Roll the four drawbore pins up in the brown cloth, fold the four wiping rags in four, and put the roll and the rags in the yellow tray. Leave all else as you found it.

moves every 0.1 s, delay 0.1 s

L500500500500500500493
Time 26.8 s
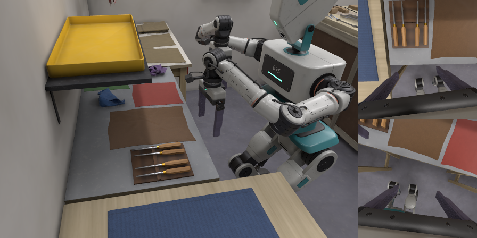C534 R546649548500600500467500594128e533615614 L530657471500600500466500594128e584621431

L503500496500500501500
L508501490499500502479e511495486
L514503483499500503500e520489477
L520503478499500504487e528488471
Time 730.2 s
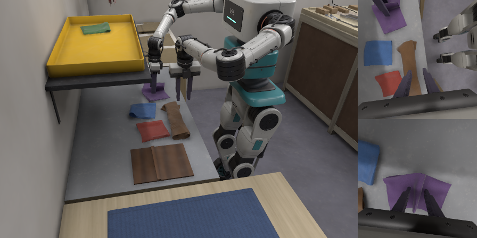C534 R465688596493600499481500598046e498593661 L506662530498600508598500521037e541589458

hold
hold
hold
hold
R500500500500500500491
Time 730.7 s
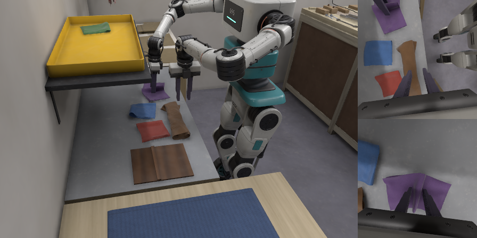C534 R465688596493600499481500598037e498593661 L506662530498600508598500521037e541589458

hold
hold
hold
R500500500500500500490
hold
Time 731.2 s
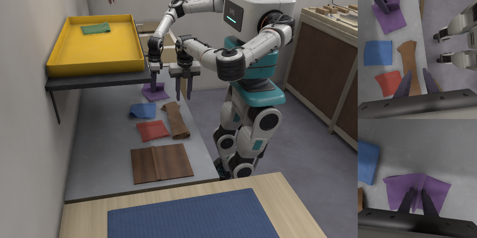C534 R465688596493600499481500598019e498593661 L506662530498600508598500521037e541589458

hold
hold
R500500500500500500491
hold
hold
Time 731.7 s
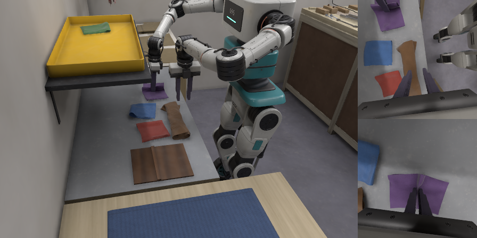C534 R465688596493600499481500598008e498593661 L506662530498600508598500521037e541589458

hold
R500500500500500500495
hold
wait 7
R500498500
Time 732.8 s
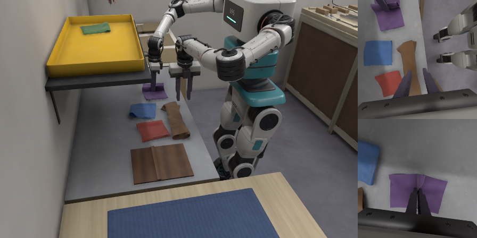C534 R465688596493600499481500598005e498593661 L506662530498600508598500521037e541589458

R500494500
R501490500
R501487500
R501485501
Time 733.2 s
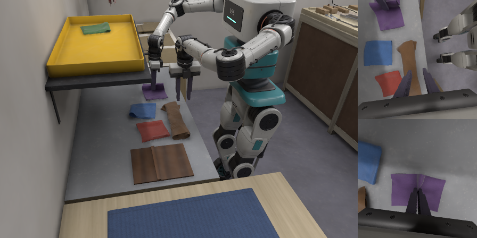C534 R466685596493600499481500598005e498592662 L506662530498600508598500521037e541589458

R501484500
R502482500
R503480501
R503478501
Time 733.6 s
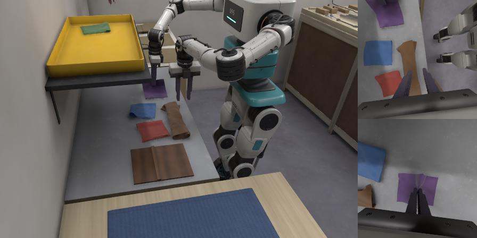C534 R466677596493600499481500598005e498588664 L506662530498600508598500521037e541589458

R504478501
R504477501
R504477501500501500500
R505477500500502500500
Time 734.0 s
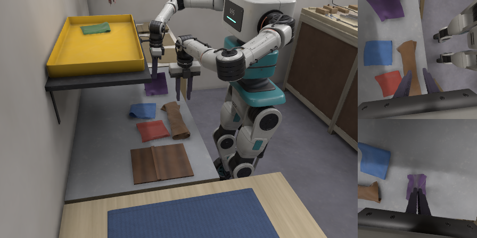C534 R468667597492600499481500598005e499584666 L506662530498600508598500521037e541589458

R507478500500503500500
R507479501501503499500
R507480501500503499500e501488503
R506483500499507501500
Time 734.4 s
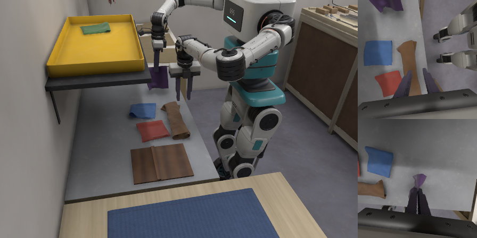C534 R471657597493600499485500599005e500580668 L506662530498600508598500521037e541589458

R506486500499511502500
R505488499499514502500
R505489499499515502500
R506491499499515502500
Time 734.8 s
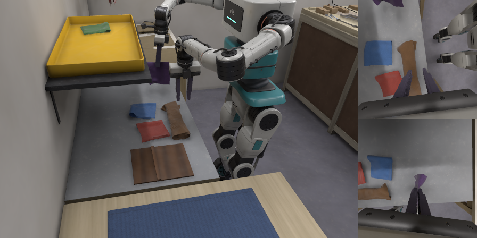C534 R473651597489599499502501600005e501577670 L506662530498600508598500521037e541589458

R506491499498515502500
R505491498498515502500
R504491498498515502500
R505492498499515503500
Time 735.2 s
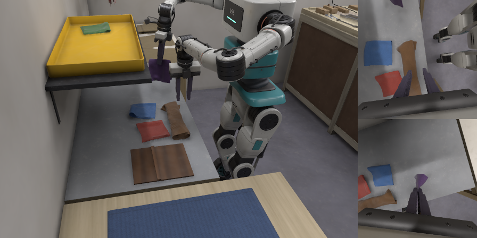C534 R476647596486599499525505597005e501575670 L506662530498600508598500521037e541589458

R505492498499515503500
R504491497498515502500
R503490497498516502500
R503489497497516502500
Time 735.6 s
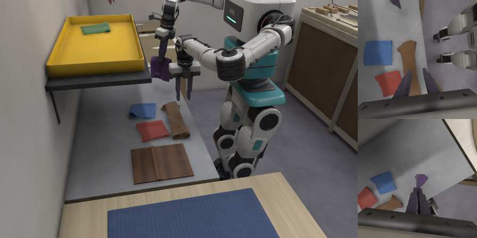C534 R477643595482598500546508588005e501574669 L506662530498600508598500521037e541589458

R503488497496515502500
R503487497495515502500
R503487496495516502500e501492501
R503487495495516501500
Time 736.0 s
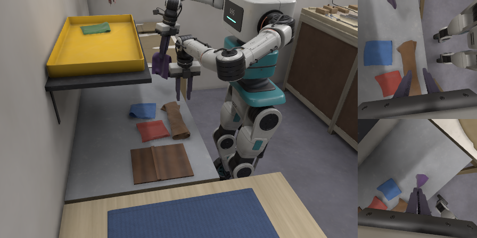C534 R479638594478598499566515574004e501573669 L506662530498600508598500521037e541589458

R503486495494516501500
R502486495494516502500
R502485495494516502500
R502484494495516501500
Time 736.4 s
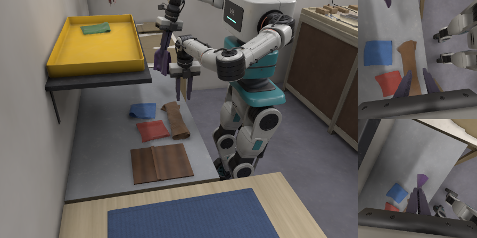C534 R480632592475597496581523554004e501570669 L506662530498600508598500521037e541589458

R502484494495516501500
R501484494494516502500
R501484494495515502500
R501487495496512501500
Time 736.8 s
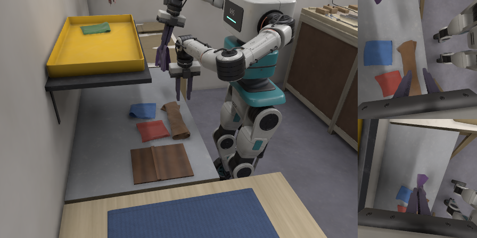C534 R481625589472596494591529531004e500567668 L506662530498600508598500521037e541589458

R501492497497508501500
R500496499498504501500
L500500500
hold
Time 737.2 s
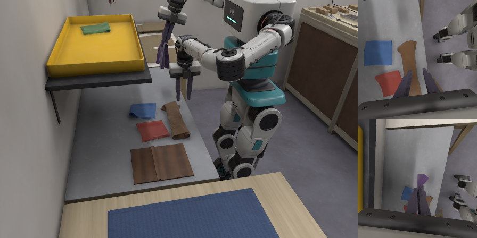C534 R481622588470595494593531520004e500565667 L506662530498600508598500521037e541589458

R500500499
hold
R500500500
hold
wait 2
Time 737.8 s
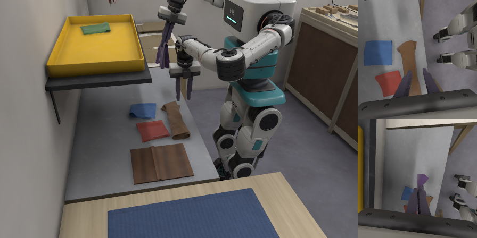C534 R481622588470595494593531520004e500565667 L506662530498600508598500521037e541589458

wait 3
R500492498
R501484495499500501500
R501476493499500502500
R501471492499500503500
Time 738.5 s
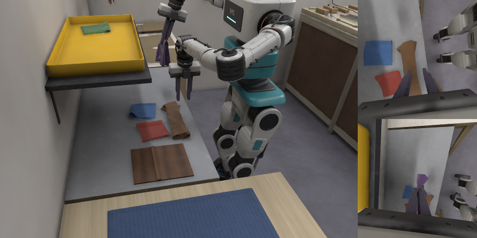C534 R481617587469595493593532520004e500564666 L506662530498600508598500521037e541589458

R500467491498500503500e502480493
R501468491498500503500e502481493
R501468491498500503500
R500468490499500503500
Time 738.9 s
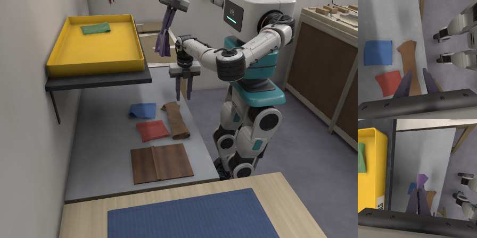C534 R481605583465593491591536519004e500556663 L506662530498600508598500521037e541589458

R500468490499499503500
R500468490498499503500
R499467490498500504500
R498467490499500504500
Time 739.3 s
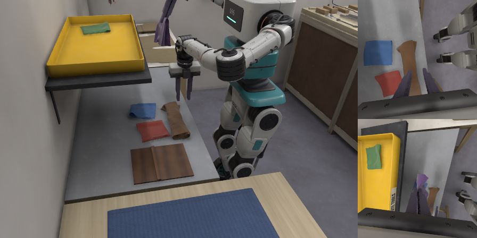C534 R481588578461591488589541519004e501550659 L506662530498600508598500521037e541589458

R497467489499500504500e506479490
R496468489498500504500e511475493
R495469489498500504500e510478492
R493470488498500504500e507483489
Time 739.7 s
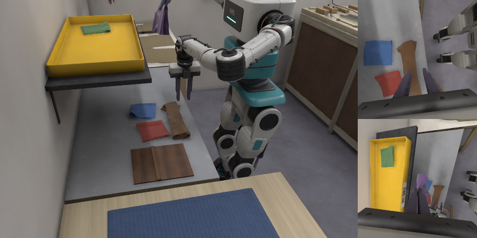C534 R480574574455588486587546518004e503541654 L506662530498600508598500521037e541589458

R489472487499499506500
R485474486498499507500
R480476484498500508500
R475478483498500508500
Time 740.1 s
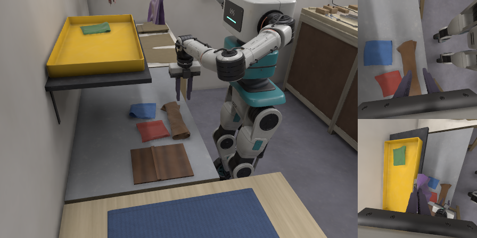C534 R476563569450585484583553518004e506535649 L506662530498600508598500521037e541590458

R472483485498500508500
R470488488498500508500
R469494491498500507500
R468498493498500507500
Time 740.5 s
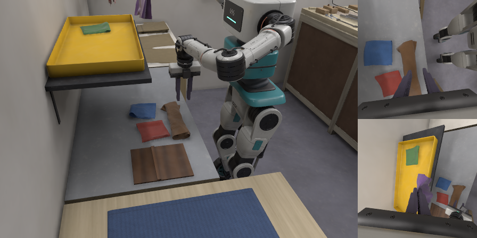C534 R462555562440578482576563516004e505533643 L506662530498600508598500521037e541590458

R467499493499500507500
R466499493499500506500
R466500493498500506500
R466500493498500506500
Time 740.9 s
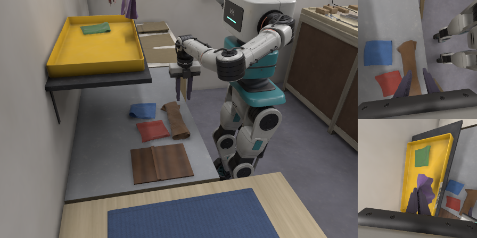C534 R448555558433572481570569515004e503535640 L506662530498600508598500521037e541590458

R466500493499500506500
R466499492499500506500
R466501492498500506500
R467503493498500505500
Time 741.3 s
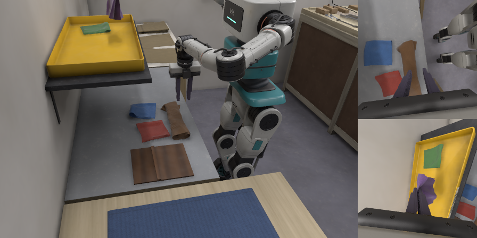C534 R434555556428567480565574514004e501538636 L506662530498600508598500521037e541590458

R467504493499500504500
R468506493499500504500
R468508493499500504500
R468509493499500504500
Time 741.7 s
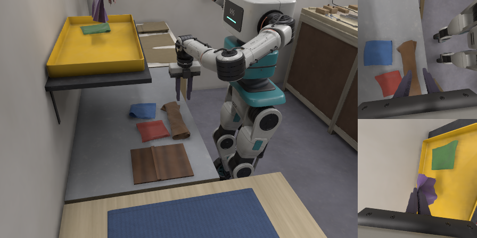C534 R418558552424562479560579513004e499542631 L506662530498600508598500521037e541590458

R470510493499500504500
R472512494499500504500
R473516495499500503500
R475518495
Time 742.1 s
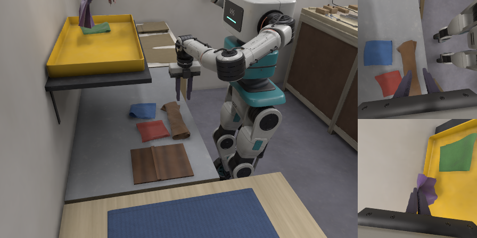C534 R405563549421558478557582512004e496547625 L506662530498600508598500521037e541590458

R481516496500500502500
R488511496
R494505499
R499502500
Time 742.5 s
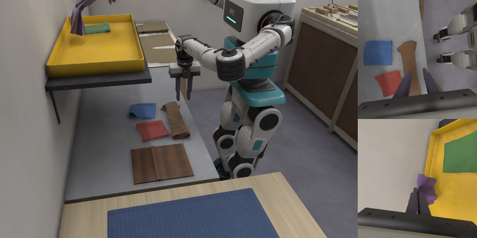C534 R397569548420556478555583512004e495551620 L506662530498600508598500521037e541590458

hold
hold
hold
hold
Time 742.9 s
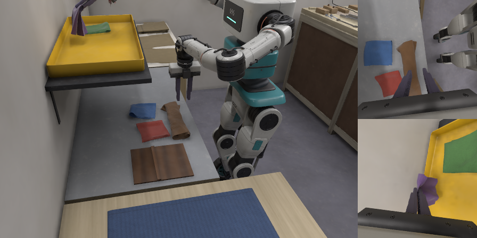C534 R397569548420556478555583512004e495552620 L506662530498600508598500521037e541590458

hold
hold
hold
hold
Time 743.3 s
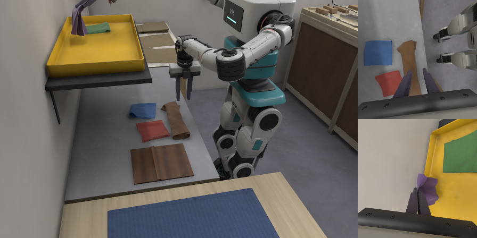C534 R398569548420556478555583512004e495552620 L506662530498600508598500521037e541590458

R496502499
R492505498
R490508498
R491508498
